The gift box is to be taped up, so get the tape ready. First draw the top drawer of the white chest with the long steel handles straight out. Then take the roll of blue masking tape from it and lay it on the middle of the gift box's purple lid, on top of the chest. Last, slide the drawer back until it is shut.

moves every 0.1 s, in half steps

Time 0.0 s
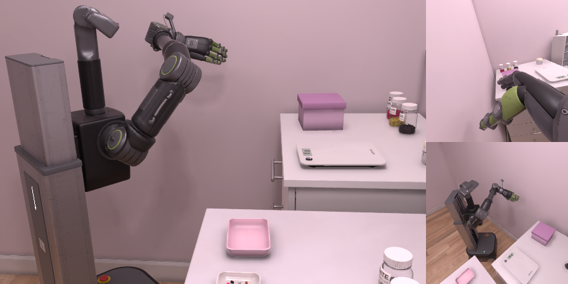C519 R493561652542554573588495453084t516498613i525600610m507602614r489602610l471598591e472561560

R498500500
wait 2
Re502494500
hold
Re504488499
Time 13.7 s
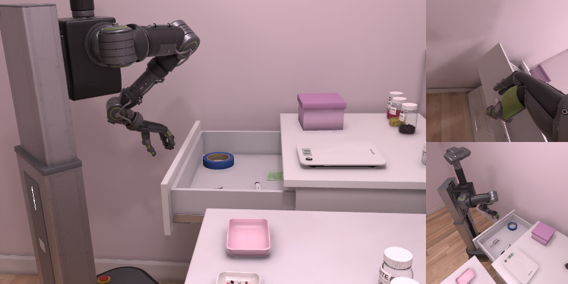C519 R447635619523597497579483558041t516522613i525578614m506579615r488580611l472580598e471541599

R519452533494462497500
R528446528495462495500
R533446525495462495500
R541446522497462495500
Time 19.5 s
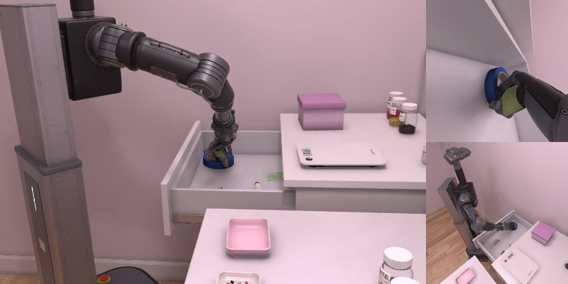C519 R500652621531593522453495588012t515535613i523563613m507563612r489569612l472565599e491558534

Rt506533482m500496499
Rt506532484i499487496m500497499r499493499
Rt506529486i499489497m500498499r499494499
R500486500t505526488i499491497m500499499
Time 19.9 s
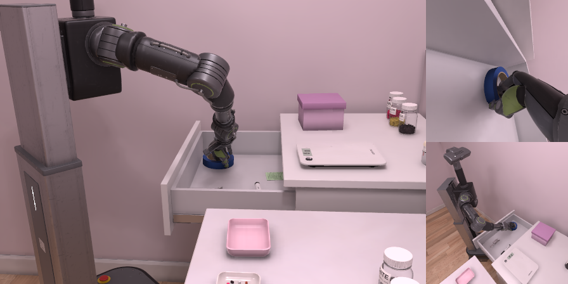C519 R500652621531593522453495588012t515534613i524563613m506563613r489569612l472564599e491558534

R500464500t505524490i500492498
R510434501500502500500t504524490
R526410500500506500500t504523490i500492498m500499500
R547400497500512500500i499494498r500495499
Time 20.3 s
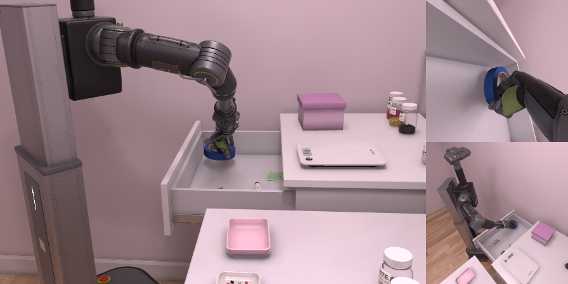C519 R503641621531593521455495589013t516533613i525562613m506563612r489569611l472564599e493549532

R564402493500518500500t504522491
R572408492500520498500
R578408493500522498500r499495499
R574408493500524498500
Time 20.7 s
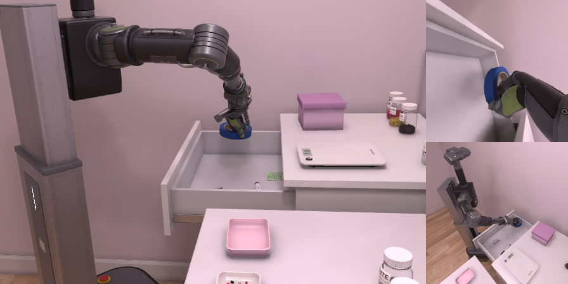C519 R517623619534592517467495594013t516533613i524563613m506563613r489569611l472564599e492539527

R572402492500524498500
R564400493500524498500e490474482
R559396495500522498500
R559396495500524498500
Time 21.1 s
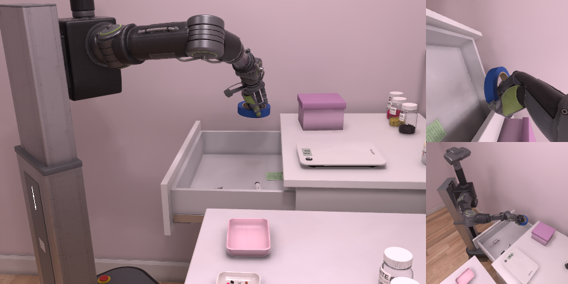C519 R531603618538592511483495598013t516533613i524563613m506562613r489568611l472564599e490533523

R564398493500526498500
R574414493498528498500
R590432491498528500500
R602452491498528500500
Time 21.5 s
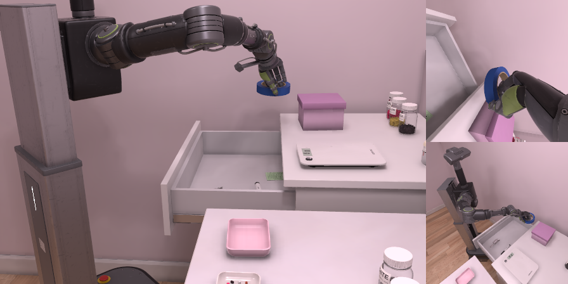C519 R546586616539592503501496600013t516533613i524563613m506562613r489568611l472564599e490528525

R613468488498530500500
R613484488498530500500
R609494488498528500500
R590504491498522500500
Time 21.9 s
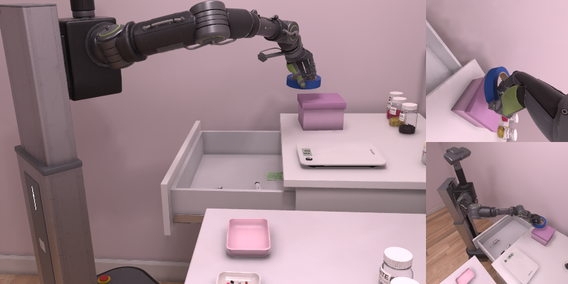C519 R569581613538592494522498598013t516533613i524563613m506562613r489568611l472564599e494527538

R562514493498516500500
R533516497
R510510498498504498500
hold
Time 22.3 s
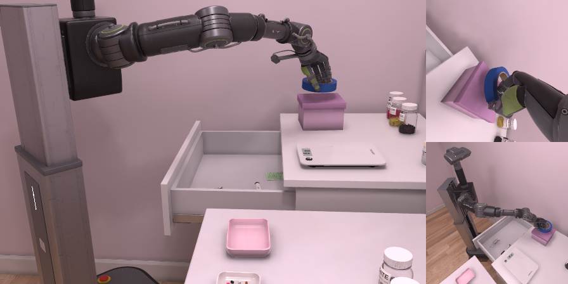C519 R578584612537593490529499596013t516533613i524563613m506562613r489568611l472564599e495530546

hold
hold
R502510498496500497500
R505524497491500495500
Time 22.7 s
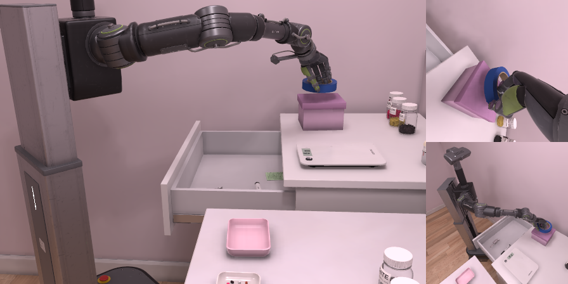C519 R578585612538592489529500596013t516533613i524562613m506562613r489568611l472564599e495530546

R505528497491500495500
R500522498494500497500
R498518498496500499500
R498514500
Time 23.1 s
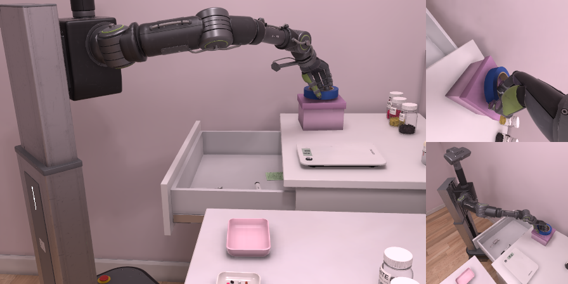C519 R579590611539591484529504596013t516533613i524562613m506562613r489568611l472564599e495532549

hold
R496502501
hold
R496496499
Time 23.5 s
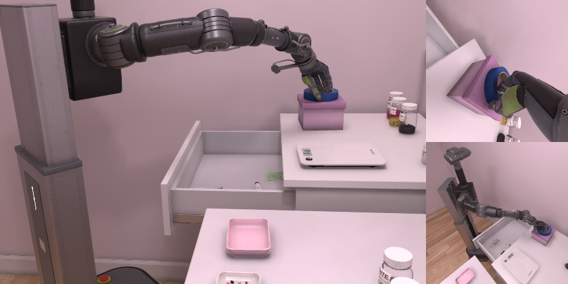C519 R579592611539591484529504596013t516533613i524562613m506562613r489568611l472564599e496532549

Rt502523491i501495499
hold
hold
R498496500
hold
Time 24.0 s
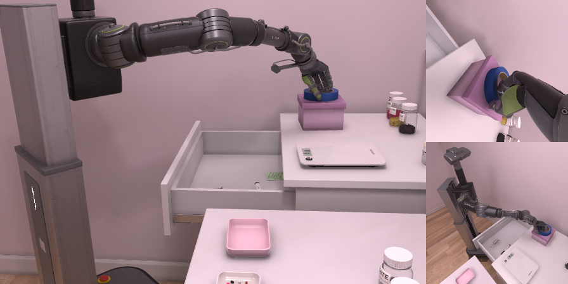C519 R579592611539591484529504596013t516534613i525563613m506563613r489569611l472564599e495532549

Rt503521491
hold
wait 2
Re499488508
Re496478514
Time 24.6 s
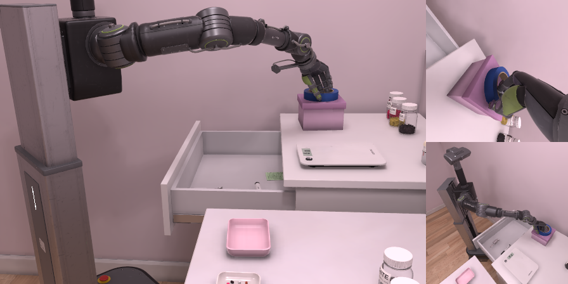C519 R579592611539591484529504596013t516534613i525563613m507563613r489569611l472564599e495531550

Re495476518
Rt503522491i499494498m500498499e495478519
Re493478519
Re495480521
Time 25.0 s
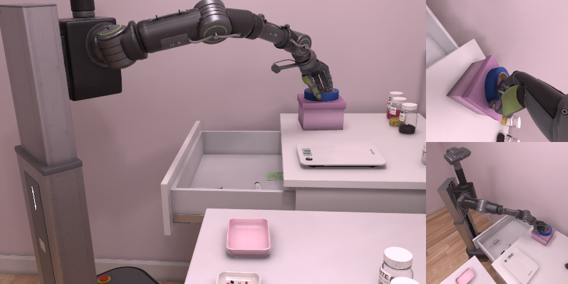C519 R579592611539591484529504596013t517535613i525564613m507563613r489569611l472564599e494527553

Rt504530487i499487497m499493498r499494498l500498500e495482523
Rt504534483i499483495m499491497r499493498e493484523
Rt504534482i499482495e493486523
Rt504533482i498484495m500493497r500495499e492486525
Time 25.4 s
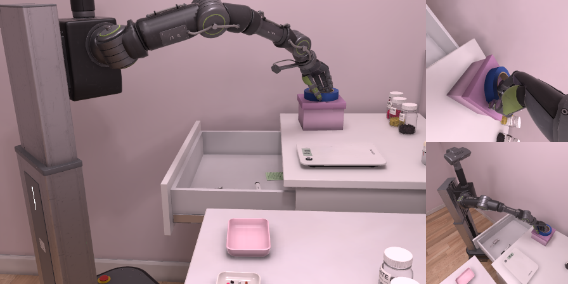C519 R579592611539591484529504596012t516534613i526562613m506562613r488569611l472562599e493523558

Rt504530486i498488497m500495498e492488525
Rt504525490i499492498m500496499r500496499e492490525
Rt504522492i500493499m500497499e490492525
Rt503519493i500495499m500498499r499497499e492494527
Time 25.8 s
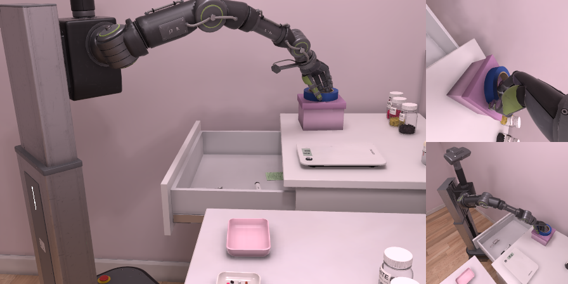C519 R579592611539590484529504596013t516533614i525562613m506562613r489569611l472562599e491521563

Rt503517494i500497499e492496529
Rt502515495m500499500r499498500e490498529
Rt502514495i500497499r500499500e490500529
Re489502531
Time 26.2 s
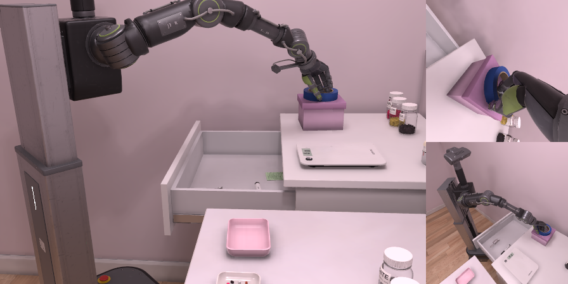C519 R579592611539591484529504596014t516532614i525562613m506562613r488569611l472562599e489520569

Rt502513496i500498500r500498500e489504531
Rt501507499i500499500m500499500r500499500
R498496500t500500501i500501500m500500499r499500500
R498492500t500499500m500501500r500501500l500501500
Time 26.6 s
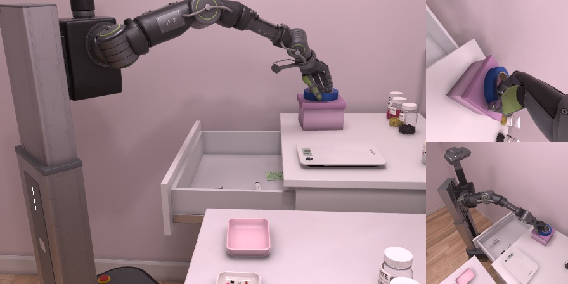C519 R580591611539591484529504596016t516531615i525563613m507563613r488570611l472562599e488521573

R498490498t500499499i500501500m500502500r500502500l500502500
R494476499t500499499i500503500m500503500r500503500l500503500e493488507
R490458501500502500500t500498499i500506501m500504500r500504500l500504500
R467452505502508500500t501493499i500515501m500510500r500509500l500510500
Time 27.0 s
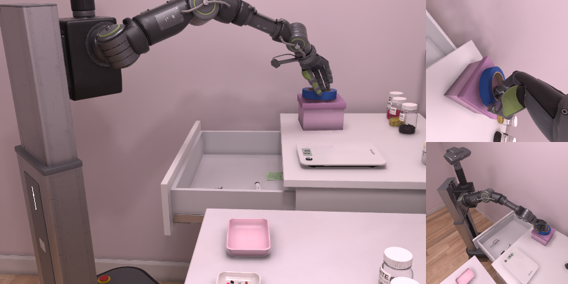C519 R579586611539591484530504595021t515529614i525565613m507566613r488574611l472566599e486518574

R430464506506518503500t501490499i500518501m500513501r500511500l500511499
R400488507508526503500t501494500i500512500m500510501r500507500l500511499
R388508506508530503500i500505500r500502500l500507499
R386524505508532503500r500498500
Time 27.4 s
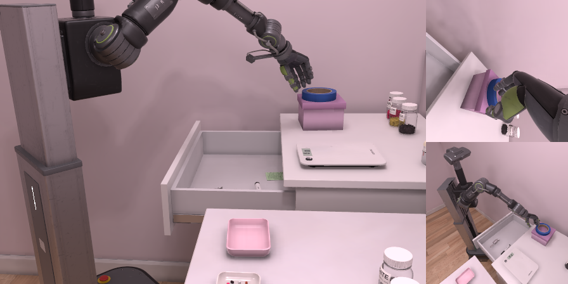C519 R560585612535592482547499588041t516521613i525579614m507578614r488582611l472578598e476501574

R386530505507532505500r500497500
R386532505507530505500r500497500
R386532505508530503500
R386532507508530503500
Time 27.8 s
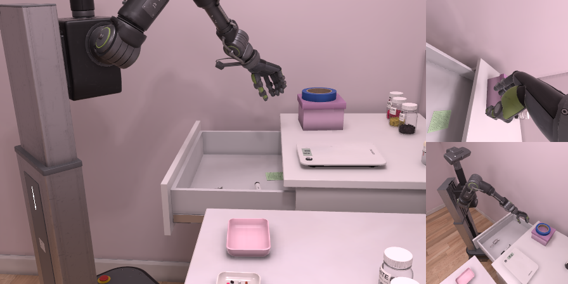C519 R537591613529594481565496576040t516521613i525578614m507578614r488579611l472579598e471493564

R386530507508530501500
R385528509508530501500
R387526512508530499500
R387526510508532499500
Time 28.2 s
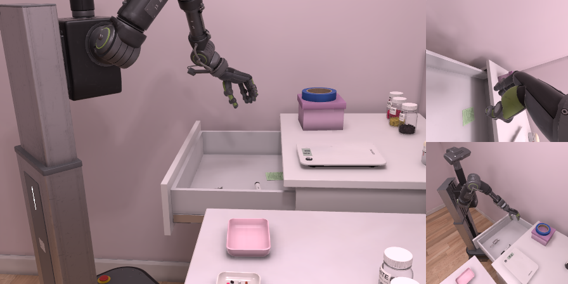C519 R514597615525595481579491560040t516521613i525578614m507578614r488579611l472579598e470492563

R387524510508532499500
R387524510508532499500
R387526510508530499500
R387530510508530497500
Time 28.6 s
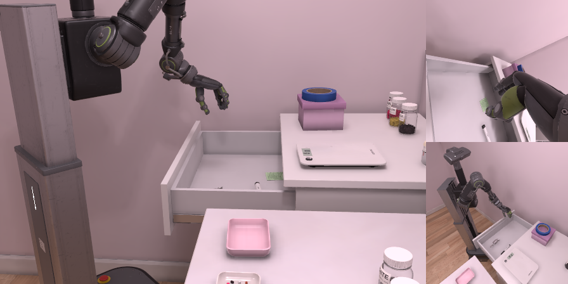C519 R492602617522596482590487541040t516521613i525578614m507578614r488579611l472579598e467493573

R390534506508530497500
R391542502510528498500
R395548499510526498500e487560577
R398556493511526496500e499582575
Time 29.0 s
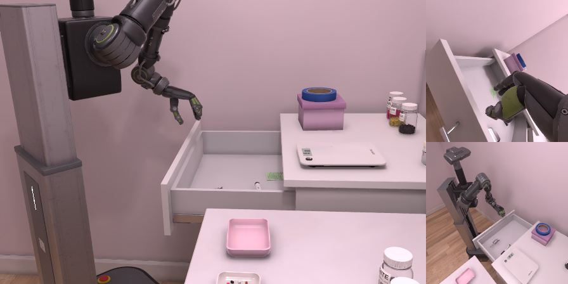C519 R470610617521596484596482522040t516521613i525578614m507578614r488579611l472579598e463502588

R402562490511524496500e514606567
R409570485511522496500e516626559
R416576480511522496500e509638550
R423582474513520494500e501646536
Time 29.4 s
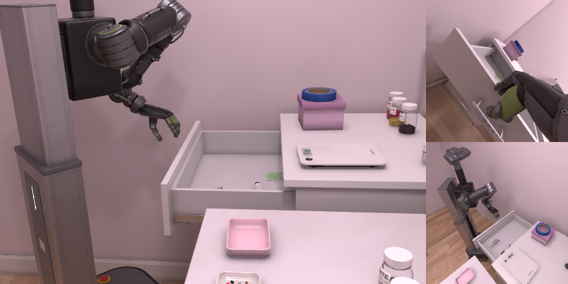C519 R452625614523597488597478504040t516521613i525578614m507578614r488579611l472579598e465526601

R432588468513518494500
R447592462515516494500e492648499
R464592458515514494500e492636485
R480578459511512496500e493604479
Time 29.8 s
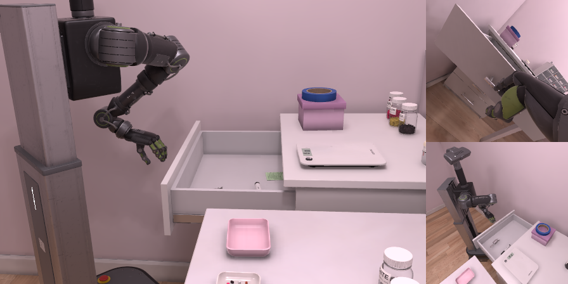C519 R443643606527596495596473491040t516521613i525578614m507578614r488579611l472579598e463554602

R493558469508506497500e493566481
R497532481506504499500e503540482
R499514492
R500502498500500500500
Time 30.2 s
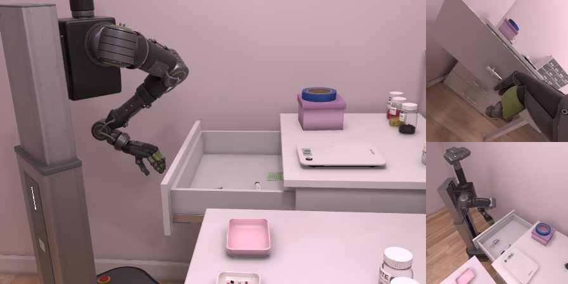C519 R442649603528596497595472488040t516521613i525578614m507578614r488579611l472579598e462564599

hold
hold
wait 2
R500502500
R502502500
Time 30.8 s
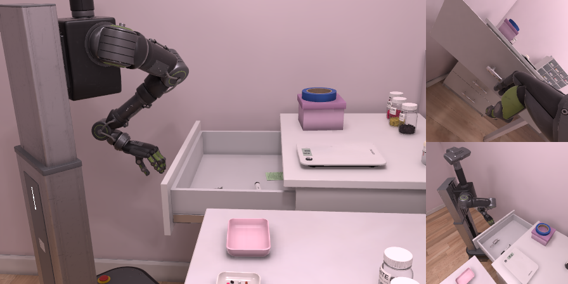C519 R443649603528596497595472488040t516521613i525578614m507578614r488579611l472579598e462564599

hold
hold
hold
R512498498
R529498494
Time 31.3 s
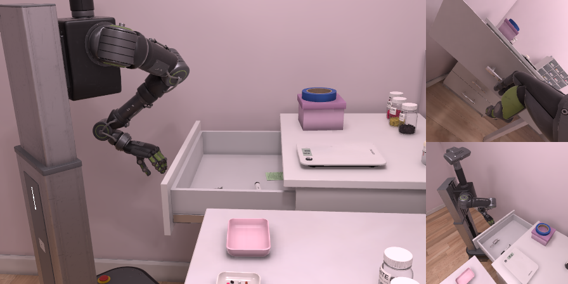C519 R444649603528596497595472488040t516521613i525578614m507578614r488579611l472579598e462563599

R546498493
R558500492499500496500
R580502490499500492500m500506501
R603504487499500490500m500510502r500503500
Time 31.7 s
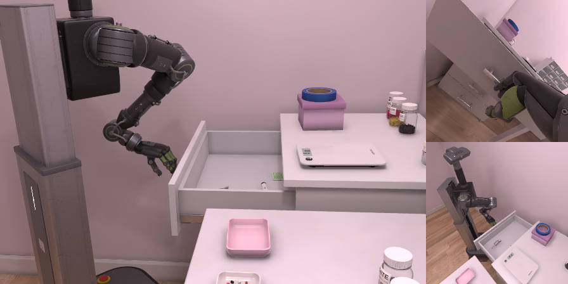C519 R455649601531595497594469488036t516521613i525578614m506569613r488575611l472579598e467560598

R617504485499500492500m500513502r500505500
R621504486498500490500m500514502
R621504486498500490500m500515502r501505500
R619504485499500490500m500515501
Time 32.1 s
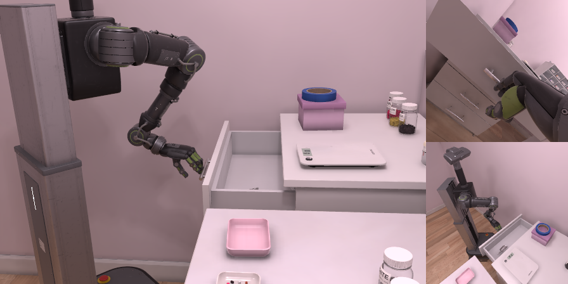C519 R477650599537593495592463489038t516521613i525578614m506573614r489579611l472579598e475554594

R619502485499500490500m500515501
R620500483498500490500m500515501
R620500483498500488500m500515501r500499500
R620500483500500488500r499498500
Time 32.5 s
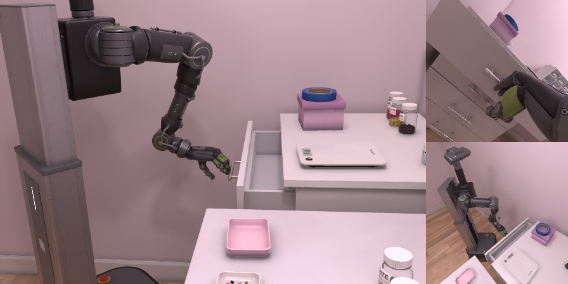C519 R499651596543590495590457489039t516521613i525578614m506576614r489580611l472579598e480550589

R617498485499500490500m500515500
R613496486m500515500
R597496488499500496500m500515500
R580494490
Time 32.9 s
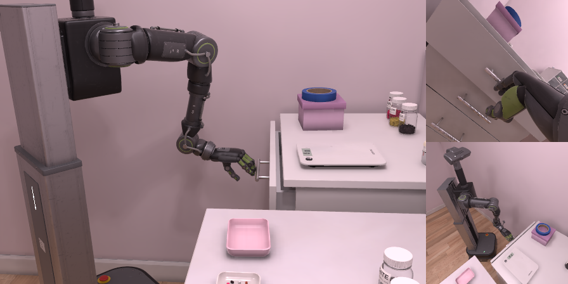C519 R519651593545589494588454490041t516521613i525578614m506579615r488579611l472579598e484548585

R560494493501500496500
R545492495
R533492495
R529492496
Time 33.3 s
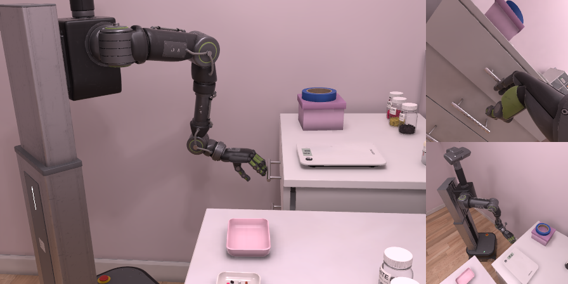C519 R526651592546589495588454489042t516521613i525578614m506580615r488579611l472579598e486548583

hold
R510496499m500509499
Rm501504499
Rm501502500
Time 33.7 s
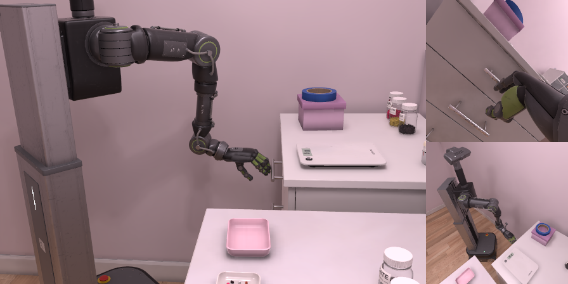C519 R528651592547588495588453489044t516521613i525578614m507585614r488579611l472579598e486548582

Rm500501500
Rm500500501
R490496502t500492500i500508499m500508499r500508500l500507498
R467490505t500487500i500513498m500515498r500513500l500509497
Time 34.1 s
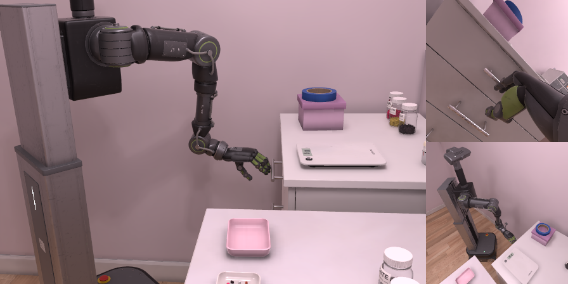C519 R527650592547588495588453489051t516518613i525582614m507589614r488583611l472583597e486547582

R442480510t500483500i500517497m500517498r500517500l499512496
R424466511t500483500i500516496m500512500r500513499l499512495
R422452511t500488500m500505501
R430438510l499506497
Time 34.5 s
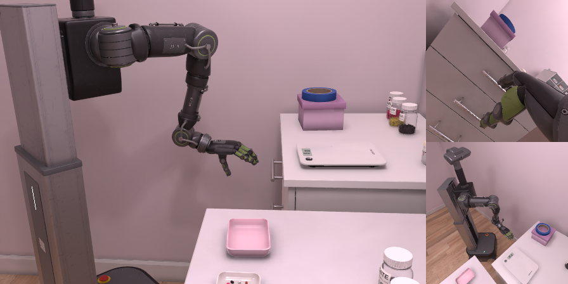C519 R513643594547588495588453489084t516499614i525599610m507603614r488598611l471595592e484543585

R446434508i500502500l499503498
R463444505
R477464503
hold
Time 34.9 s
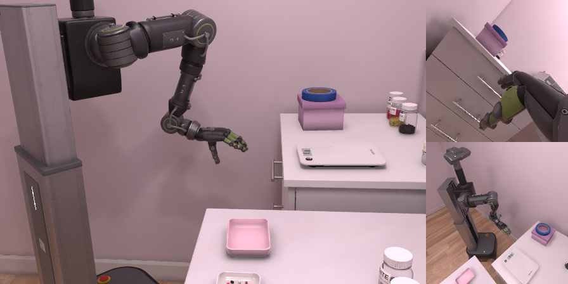C519 R506633595547588495588453489084t516498614i525601609m507603614r488599610l471595592e483534586

hold
hold
hold
hold
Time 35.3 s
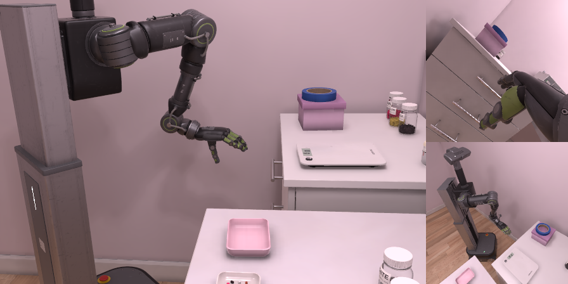C519 R506633595547588495588453489084t516498614i525601610m507603614r488599610l471595592e483533586

R498498500
hold
hold
hold
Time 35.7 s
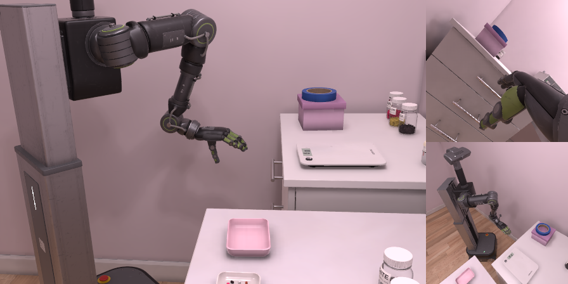C519 R506633595547588495588453489084t516498614i525601610m507603614r488599610l471595592e483533586

done
